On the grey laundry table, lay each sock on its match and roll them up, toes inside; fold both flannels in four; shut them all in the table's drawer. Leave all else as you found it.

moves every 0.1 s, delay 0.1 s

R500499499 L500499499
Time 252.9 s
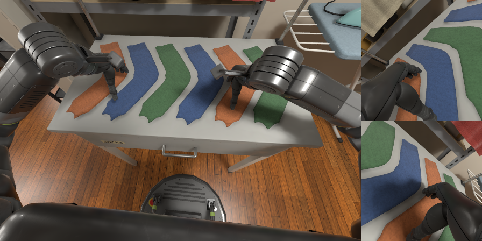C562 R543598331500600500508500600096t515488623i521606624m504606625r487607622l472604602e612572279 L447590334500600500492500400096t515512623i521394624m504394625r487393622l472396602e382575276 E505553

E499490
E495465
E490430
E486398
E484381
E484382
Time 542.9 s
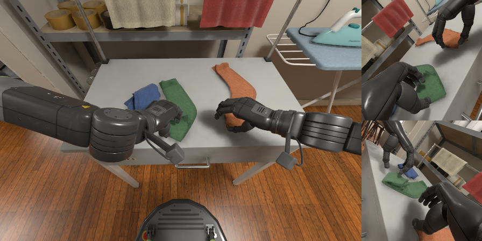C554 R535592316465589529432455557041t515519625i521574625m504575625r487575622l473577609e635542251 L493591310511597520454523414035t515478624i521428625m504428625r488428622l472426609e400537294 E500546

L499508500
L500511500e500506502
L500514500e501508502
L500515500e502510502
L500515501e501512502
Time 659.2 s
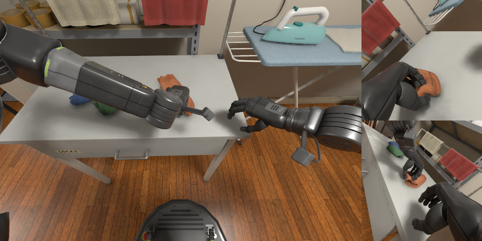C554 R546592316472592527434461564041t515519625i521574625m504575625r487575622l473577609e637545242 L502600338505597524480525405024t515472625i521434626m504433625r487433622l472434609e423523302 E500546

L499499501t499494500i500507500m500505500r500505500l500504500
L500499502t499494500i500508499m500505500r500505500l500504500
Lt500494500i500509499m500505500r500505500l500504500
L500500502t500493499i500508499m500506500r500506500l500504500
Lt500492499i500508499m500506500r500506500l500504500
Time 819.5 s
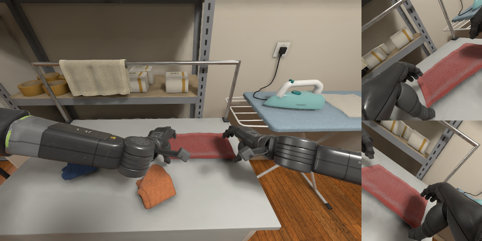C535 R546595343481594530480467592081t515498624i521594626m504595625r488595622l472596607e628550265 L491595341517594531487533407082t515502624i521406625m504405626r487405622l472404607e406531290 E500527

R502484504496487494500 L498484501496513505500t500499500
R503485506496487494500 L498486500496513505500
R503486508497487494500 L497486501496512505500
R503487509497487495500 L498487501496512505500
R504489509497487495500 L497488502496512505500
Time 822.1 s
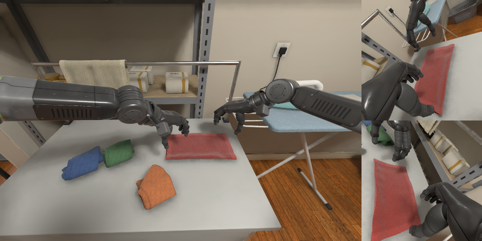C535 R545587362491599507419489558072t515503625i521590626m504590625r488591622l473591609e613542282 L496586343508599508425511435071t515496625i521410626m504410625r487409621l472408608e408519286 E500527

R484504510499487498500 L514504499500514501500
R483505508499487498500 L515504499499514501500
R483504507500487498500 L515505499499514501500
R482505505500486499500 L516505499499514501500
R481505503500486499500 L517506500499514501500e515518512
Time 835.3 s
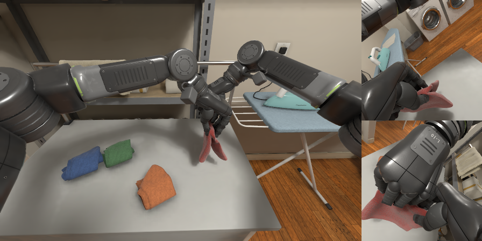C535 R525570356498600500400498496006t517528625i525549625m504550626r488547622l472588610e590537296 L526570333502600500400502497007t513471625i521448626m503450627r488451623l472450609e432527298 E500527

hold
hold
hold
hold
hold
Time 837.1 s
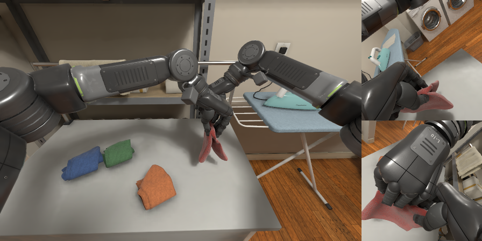C535 R526570355499600499400499497006t517528625i525549625m504550626r488547622l472588610e590537296 L527570332502600500400502497007t513471625i521448626m503450627r488451623l472450609e433527298 E500527

R520499485501501497500 L520499483500501498500
R522499483501502496500 L522500481500502497500
R524500481500502496500i495488495e522496486 L524500481500501497500
R525500480500502495500 L526500479500502496500e516497501
R526501479500502495500 L527501478500502496500t504473491
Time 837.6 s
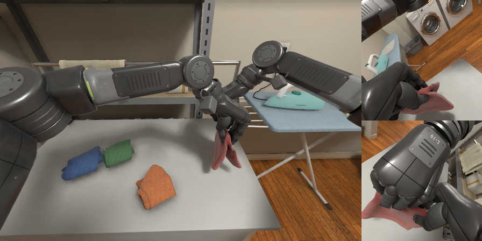C535 R536571348504600500400504499006t516528625i524549625m504550626r488547622l472588610e600536290 L537570325506600500400506499007t513471625i521448626m502450627r488451623l472450609e437527299 E500527

R527501479500502495500 L528501477500502496500
R528501479500502495500 L529501478500501496500
R529501478500502495500 L530501477500502496500
R530502478500502495500 L531502477500502496500
R531504477499501494500e521500478 L532503476500501495500
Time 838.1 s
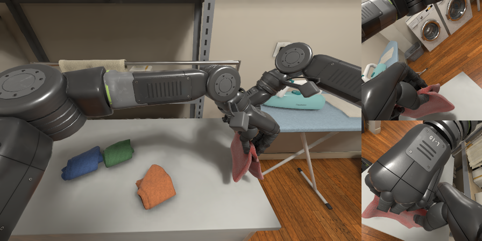C535 R549572338512599500401512502006t516528625i523549625m504550626r488547622l472588610e611536282 L551571315512599500401512503007t513471625i521448626m502450627r488451622l473450609e445526299 E500527

R533505478500500494500e519500478 L533504477500499494500e521508501
R534507478500499493500e519502477 L534506478500498493500e522510501
R533509479500498494500 L534508479499498493500e523513501
R530511480500498494500 L531510480500499493500e522514501
R525512482500498494500 L527512481500499494500e518516501
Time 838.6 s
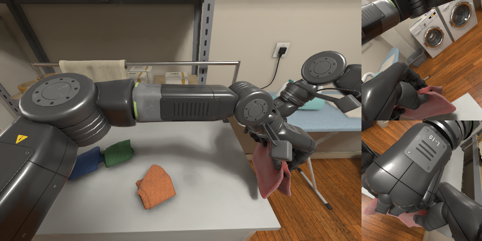C535 R565576329521598500402521501006t516528625i523549625m504550626r488547622l472588610e621537271 L568575306521598499402521502007t513471625i521448626m502449627r488451622l473450609e456529299 E500527

R516514484499499493500 L519513482500498493500e512519503
R508514486500498493500 L512514485500498493500e505520504
R503518488500498493500 L505518487500498493500e500522505
R501521490500498493500 L503521489500498493500e498524505
R500521491500498493500 L502521490500497493500e496528505
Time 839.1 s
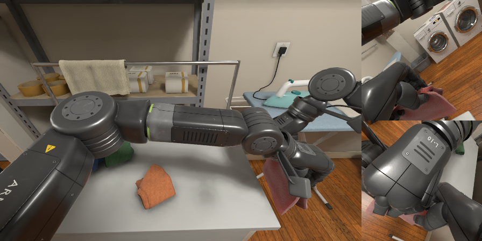C535 R572584322531595501405531499006t516528625i523549625m504550626r488547622l472588610e625540265 L576582299531595500405531499007t513470625i521448626m502449627r488451622l473451609e460538301 E500527

R498520492500498494500 L500520491500498493500e495531505
R494513495500499496500 L494514494500499495500e492527504
R489507498500500497500 L489507497500500496500e487521504
R485502500500500497500 L484502499500499497500
R482502500500500497500 L482502499500500497500
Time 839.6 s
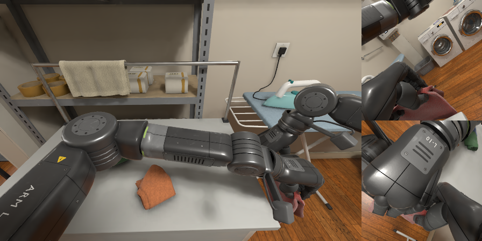C535 R570591320539592501408539497006t516528625i523549625m504550626r488547622l472588610e625541266 L575589296539592501408539498007t513470625i521448626m502449628r488451622l473451609e456550303 E500527

R481502500501500497500 L480503499500500497500
R479503499501500497500 L479504499500500497500
R478504499500500497500 L478505498500500497500
R477505500500500497500 L477504499500500497500
R476506500500500497500 L476506499500500497500
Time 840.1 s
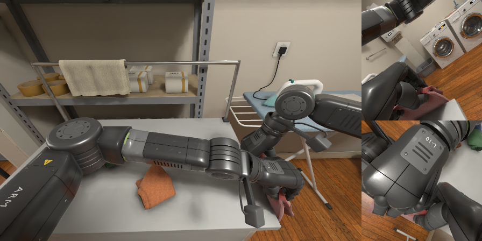C535 R561593320543590501410543497006t516528625i523549625m504550626r488547622l472588610e621539272 L566591296543590501410543497006t513470625i521448626m502449628r488451622l473451609e446554304 E500527

R475506500500500497500e485496517 L475506499500500497500
R475507499500499497500e483493517 L475507499500500497500
R475507500e482494517 L474507499
R475507499501500498500e483497516 L475508499500500498500
R475509499500500498500e482500517 L475509499500500498500
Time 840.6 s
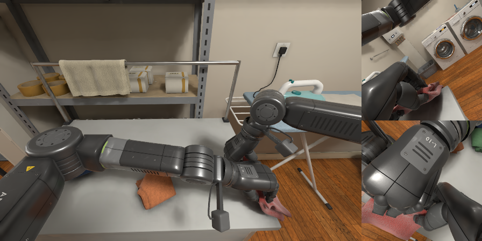C535 R550597320547588501412547497006t516528625i523549625m504550626r488547622l472588610e613537280 L554594296547588502412547498006t513470625i521448626m502449628r488451622l473451609e433559303 E500527

R476509499500500498500e483502516 L476509499
R476510500 L476509499500499499500
R477510500501500499500 L477510499
R478509500 L478509499500500499500
R480508500500500499500 L479509499
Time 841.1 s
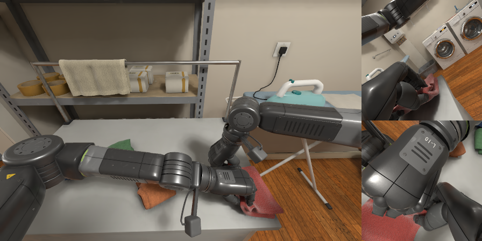C536 R539602319549587502413549497006t516528625i523549625m504550626r488547622l472588610e605538287 L543599296549587502413549497006t513470625i521448626m502449628r488451622l473451609e422564300 E500527

R481508499 L480508499500500499500
R482507499 L482507499
R483506500 L483506499
R485504500 L485505499e487492495
R488504499 L487504499
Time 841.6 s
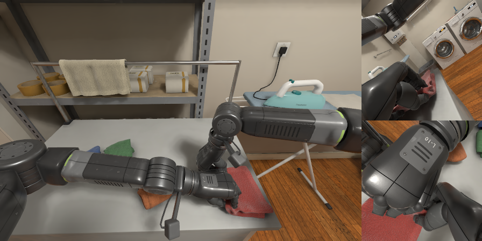C535 R531605320550587501413550497006t516528625i523549625m504550626r488547622l472588610e598539293 L535603296550587502413550497006t513470625i521448626m502449628r488451622l473451609e413564297 E500527

R492502499 L492502499
hold
hold
L500499499
hold
R501498499t501521494i497491497m500496498r499503501 Lt504478493i499511496m502506496r500500499l499498501
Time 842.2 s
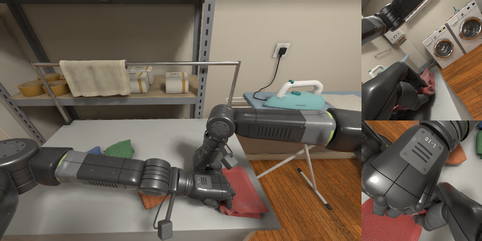C535 R528607320550587501413550497006t516528625i523549625m504550626r488547622l472588610e595540295 L532605297550587502413550497006t513470625i521448626m502449628r488451622l473451609e410562296 E500527

R502498499t500506498i499509502m500510501r498513502l500499500 L499501499500500501500t503494498i500494501m501491499r499489501l497487502
R503498500500500501500t499489500i499526502m500526501r499525501l500497500 Lt502512500i500477500m501479499r499473500l498474502
R502498500500500502500t500483500i500531501m501529500r500531500l500499500 L498501499500500502500t502519500i499473500m501475499r500472499l500474500
R501497499500500502500t500481499i498525497m501521498r500519500l501501499 L497500499500500502500t501521499i499478497m501482498l502480498
R500498498500500502500t500491499i499516497m500514498r501506499l500502498 L496500499500500502500t500510499i499488498m500488498r501490499
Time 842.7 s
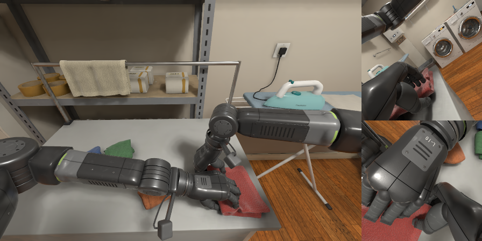C535 R529606320548588501412548497041t515516625i521571627m504574626r487576623l472583611e597540294 L532605296548588501412548497042t515483625i521425627m504426626r487423622l471424611e410561296 E500527

R500499499500500502500i499515497m500510499r501505499 L495500499t500506499i500495499m500494499l501494498
R498499499i500512498m500507500l500499499 L495500499500500502500t499505500i500499500l501497499
R497499499500500501500i500510499l500501499 L496499499
R496499499500500501500l500501500 L497498499500500502500t499505501
R496499499500500502500i500505501 L497498499500500502500t500505501
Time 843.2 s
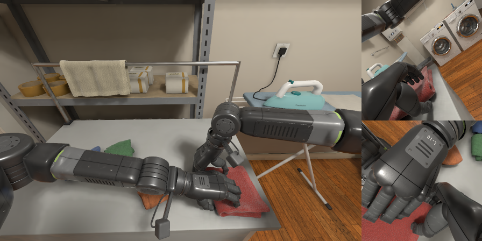C535 R528605320546589501411546497060t515511624i520586623m504585624r488583622l473584609e598540293 L530605296546589501411546497055t515488624i521418625m504418625r488417622l473415609e410558296 E500527

R496498499i500503502m500501501 L496498499
R496498498500500502500i501502502m500498501 L496498499500500502500
R496498498i501501501m500496500 L496497499
R496497499500500501500i501500501 L496496499500500502500t500502500
R495496499500500501500i500499500m500498500 L496496499t500499500
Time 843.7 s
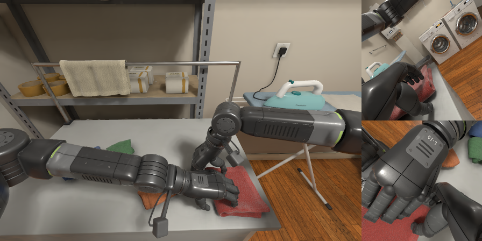C535 R527605320543590501410543497060t515511624i521587625m504584625r488583622l473585609e598541293 L528605296543590501410543497059t515492625i521418625m504418625r488417622l473415609e409555296 E500527

R495496499500500502500i500496500 L496496499500500502500t500497500
R495496499500500502500i500496500 L496496498
R496494500500501502500i500497500e501496499 L497494498500499502500
R497489501500502502500 L497490499500498501500
R498484503501503503500i500499500 L497485500501497501500
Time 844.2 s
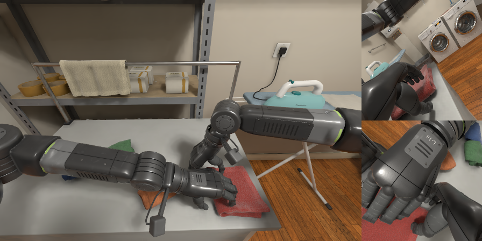C535 R524603320540592501409540497057t515511624i521583625m504582625r488583622l473585609e598540293 L526603296540591501409540496057t515489625i521418625m504418625r488417622l473415609e408552295 E500527

R499482504500503504500 L497482501501497502500
R499481506500504504500 L497481501500496502500
R500481507500505504500 L496482501499495502500
R500481508501506505500 L494482502500493502500
R500482509502508505500 L492482503500492502500
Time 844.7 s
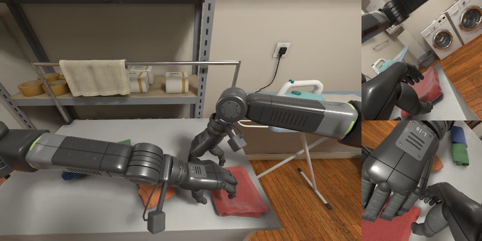C535 R524594323534594498406534504057t515511624i521582625m504582625r488583622l473585609e599538292 L524595297537593504408538490056t515489625i521418625m504418625r488417622l473415609e407548294 E500527

R501482510502509505500 L490482504500491501500
R502482510502510505500 L489482506499490501500
R503482511501510505500e505494495 L487483506499489501500
R503482511501510505500e506493494 L486482508500489502500
R504483512502510505500 L485484509500489502500
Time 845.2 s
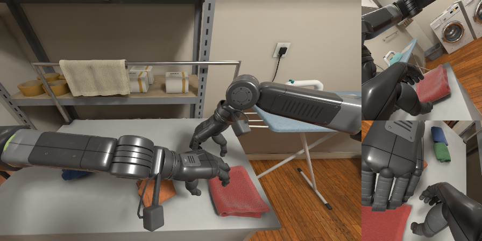C535 R524586328526597496405526519057t515511624i521582625m504582625r488583622l473585609e602536290 L519587300534593509410536475056t515489625i521418625m504418625r488417622l473415609e403545291 E500527

R505485513502510505500 L484484511500489502500
R506486513502510505500 L482486512499490501500
R506486513502510505500 L481487512499490501500
R506488513502510505500 L481488513500490501500
R506490513501509505500 L481490512500491502500e490492490
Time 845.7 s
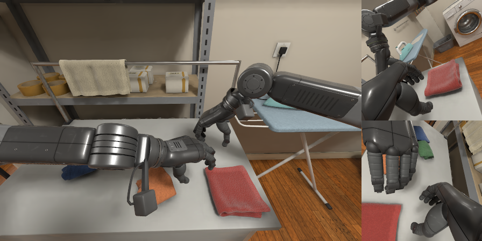C535 R526580334517598495408517535057t515511624i521582625m504582625r488583622l473585609e605534287 L511580306530594513415533459056t515489625i521418625m504418625r488417622l473415609e397542287 E500527

R506492512501508504500 L482492513500492502500e489492490
R507494511501507504500 L482493513500492501500e490494490
R506495510502507504500 L483495512500492501500
R506496509501506503500 L484496510500493501500
R504497506501504502500 L489497507500496501500
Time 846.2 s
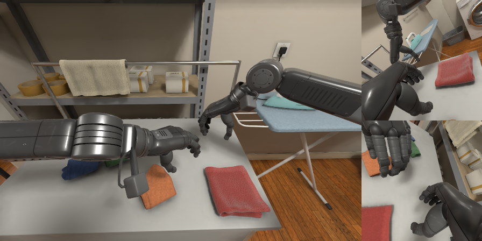C535 R529577340509600495412510547057t515511624i521582625m504582625r488583622l473585609e607535285 L502577313526595517421531448056t515489625i521418625m504418625r488417622l473415609e392539282 E500527

R503498503 L494498503500498500500
hold
L500499499
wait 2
B500506500
B500517500
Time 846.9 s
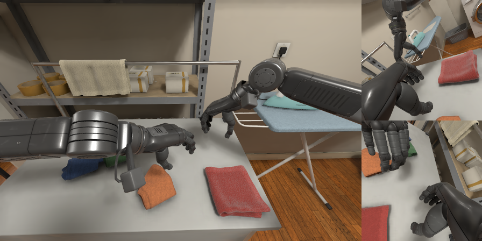C535 R530576342508600496414509549057t515511624i521582625m504582625r488583622l473585609e608535285 L500576314526595518422531445056t515489625i521418625m504418625r488417622l473415609e390539280 E500527

B500530500
B500541500
B501551500
B501559500
B501564500
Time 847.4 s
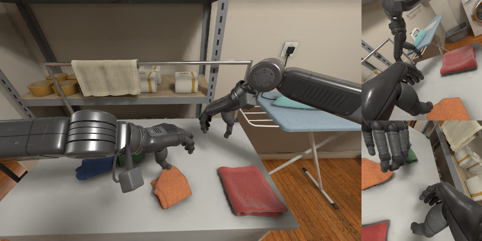C535 R529576342507600496413509549057t515511624i521582625m504582625r488583622l473585609e607535285 L499576314525595518422531445056t515489625i521418625m504417625r488417622l473415609e389539280 E500527

B500567500
B500567500
B500566500
B501563501
B501556500
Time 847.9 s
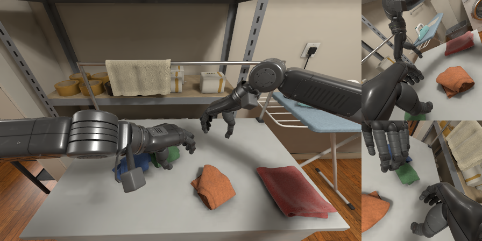C535 R530576342508600496414509549057t515511624i521582625m504582625r488583622l473585609e608535285 L500576314526595518422531445056t515489625i521418625m504417625r488417622l473415609e390539280 E500527

B501548500
B500538500
B500526500
B500513500
R503499499
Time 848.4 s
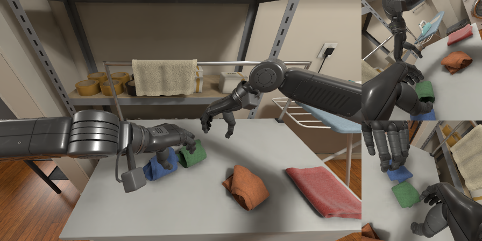C535 R531576342508600496414509549057t515511624i521582625m504582625r488583622l473585609e610535285 L500576314526595518422531445056t515489625i521418625m504418625r488417622l473415609e392539281 E500527

hold
hold
hold
hold
hold
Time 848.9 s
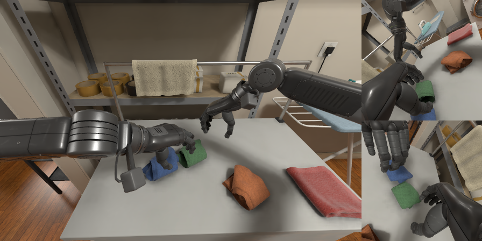C535 R530576342507600496414509549057t515511624i521582625m504582625r488583622l473585609e607535285 L499576314525595518422531445056t515489625i521418625m504417625r488417622l473415609e390539280 E500527

hold
hold
R502494502501502501500 L495494503500498500500
R503489504501505503500 L489489506500495499500
R505483507502507504500 L483484510500493498500
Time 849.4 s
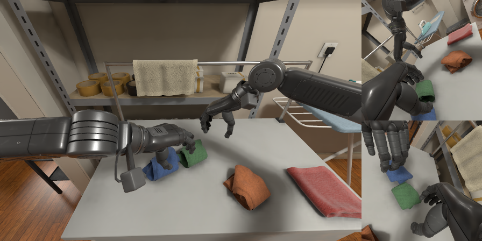C535 R530576342507600496414508550057t515511624i521582625m504582625r488583622l473585609e608535285 L499576314525595518422531445056t515489625i521418625m504418625r488417622l473415609e390539280 E500527

R505482507502508504500 L482483511500493498500
R504480509502508504500 L481481514501492498500
R504480510502509505500 L480480515501491498500
R504478511503510505500 L478480517500490498500
R503477512503511505500 L478478518500490498500
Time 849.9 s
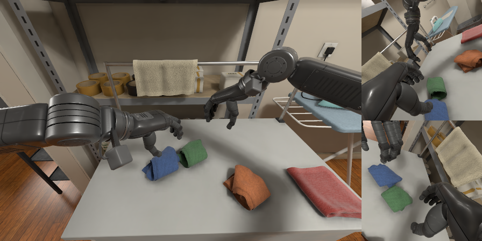C535 R532568347500600498421501561057t515511624i521582625m504582625r488583622l473585609e609534283 L491568321526594522431534436056t515489625i521418625m504417625r488417622l473415609e385537275 E500527

R502475513503511506500 L477476520500490498500
R502475514503511506500e498491498 L478476520500489497500
R502475514503512506500e497488498 L478475522501488497500
R501474515503513506500 L478474524501488497500
R500473516504512506500 L479473524501489497500
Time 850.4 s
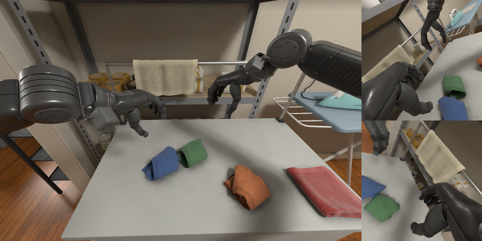C535 R533557354490599504434491574057t515511624i521582625m504582625r488583622l473585609e609530282 L480558331526593526445536425056t515489625i521418625m504417625r488417622l473415609e382535270 E500527

R499472516504512506500 L480473525501489497500e503491499
R496469517504512505500 L481470527501489497500e505489501
R493467517504512505500 L481468528501489497500e506488502
R489466517505511504500 L481465529502490497500
R487467517505511505500 L481466529502490497500
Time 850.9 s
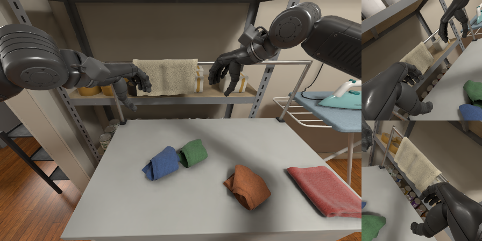C536 R531543362483598512451481585057t515511624i521582625m504582625r488583622l473585609e605524283 L470544344525591532462539416056t515489625i521418625m504417625r488417622l473415609e383531269 E500527

R485468518505512505500e478482506 L483467530502490497500
R484471519504512505500e476482506 L484469531502490497500
R484474519504511504500 L486473531502490497500
R485478519504511504500 L487476532502490497500
R486483520505511504500 L489482532502490497500
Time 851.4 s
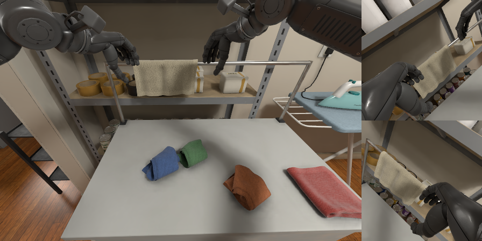C535 R524529372478595522470472591057t515511624i521582625m504582625r488583622l473585609e594516286 L461529359524589538478543413056t515489625i521418625m504417625r488417622l473415609e387526273 E500527

R488489520504510504500 L491487532502491498500
R489493521503509503500 L493493531501492498500
R491496522502507502500 L494496531501493499500e518495514
R491497523502506501500 L496498531501493499500e519494513
R492498523501506501500 L496498531501494499500
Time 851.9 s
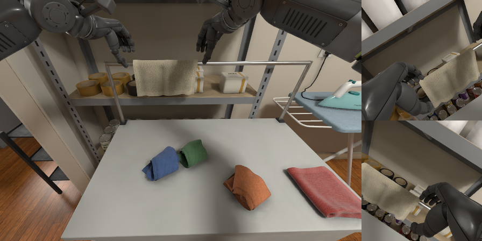C535 R518524383477593531486466593057t515511624i521582625m504582625r488583622l473585609e583513290 L457524375522588543492545411056t515489625i521418625m504417625r488417622l473415609e395524279 E500527

R493497522501506501500 L498498529500494499500
R494498521501505500500 L497498527500495500500
R494498519501504500500 L499498524501495500500
R495499516501504500500 L499498521501496500500
R497498509 L500498513
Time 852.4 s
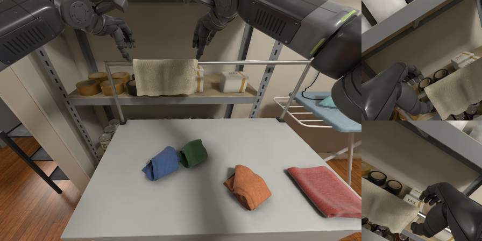C536 R514523394479592533495465594057t515511624i521582625m504582625r488583622l473585609e569515294 L455523389519588544501545411056t515489625i521418625m504417625r488417622l473415609e405522285 E500527

hold
hold
hold
hold
hold
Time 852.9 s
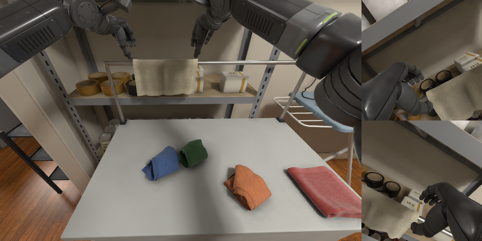C536 R513523396480592534497464593057t515511624i521582625m504582625r488583622l473585609e565515295 L454523393518587545502545411056t515489625i521418625m504417625r488417622l473415609e407522287 E500527

R502500500 L502499499
L503499498
hold
hold
hold
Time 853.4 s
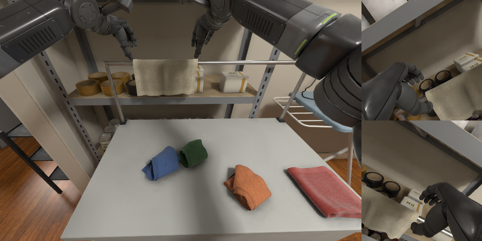C536 R513523397480592534497464593057t515511624i521582625m504582625r488583622l473585609e565515295 L455523393518587545503545411056t515489625i521418625m504417625r488417622l473415609e408522287 E500527

R500502499t500503500i500497500m500497500r500497500l500498500 L501501500t500498500i500503501m500502501r500503500l500504500
R500505501499500500500i500499500m500499500r500495500l500495500 L502505502t500496500i500505501m500505501r500505500l500505500
R499509503498500500500t500509500i500496500m500498500 L503509504499500500500t500496500i500504500m500505500
R499511504497500501500t500504500m500497500 L503511505t500498500i500501500m500501500
R498512504497500500500t500506500i500496500 L503511506499500500500t500492499i500504499m500502499
R498512504497500500500t500499500i500499500 L503511505499500500500t500499500i500501500m500501500
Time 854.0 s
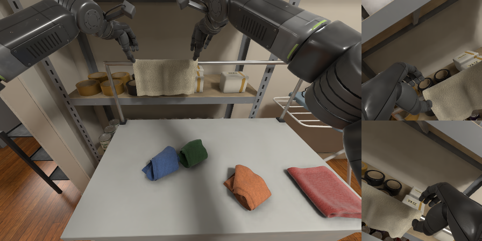C536 R513527398480593532497467594046t515517624i521578625m504579625r488578622l472580609e563517296 L456527395518588544503545411048t515485625i521422626m504422626r488422622l473420609e408524288 E500527

R498513504497500500500 L504512505
R498513504497500500500 L504512505499500500500t500502500
R499513504497500500500 L504512506
R498512503497500500500 L504511506499500500500
R499510503498500500500 L503510504e507502504
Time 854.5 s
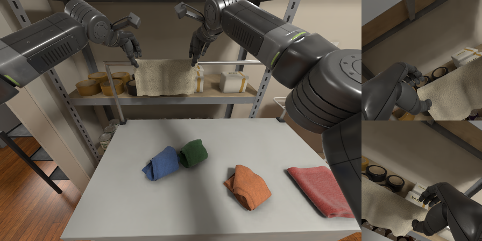C536 R511533401480594527497472596046t515517624i521577625m504578625r488578622l472580609e557521298 L457533398518589543502543410045t515484624i521423625m504423625r488422622l473420609e410526290 E500527

R499508502498500500500 L503507503
hold
L501501499
R501499498
hold
hold
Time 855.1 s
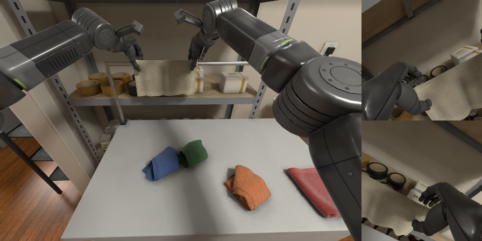C536 R511537402480595524497475597046t515517624i521577625m504578625r488578622l472580609e553523299 L458537400518589542503543410045t515484624i521423625m504423625r488422622l473420609e411527291 E500527

Rt500504500i500495500m500495500r500495500l500496500 Lt500495500i500505500m500505500r500505500l500506500
hold
Rt500504500i500495500m500495500r500494500l500496500 Lt500495500i500505500m500505500r500505500l500506500
Rt500503500i500495500m500495500r500494500l500496500 Lt500496500i500505500m500505500r500505500l500505500
Rt500503500i500495500m500495500r500494500l500496500 Lt500496500i500505500m500505500r500505500l500505500
Rt500503500i500495500m500495500r500494500l500496500 Lt500496500i500506500m500506500r500505500l500505500
